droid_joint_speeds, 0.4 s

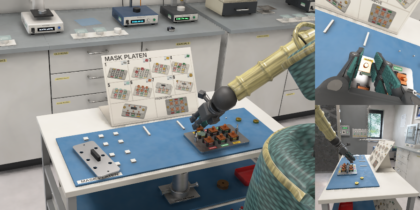R joints 135 31 41 127 -119 -53 -73, 721 -115 86, 65 -3 -76, -5 -100 -1, 29. Torso joints 573. Camera -551 823 963, 77 -45 -46, -48 -88 6

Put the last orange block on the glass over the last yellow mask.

[-0.01, 0.04, -0.04, 0.05, -0.07, 0.00, 0.03, 0.82, 0.000]
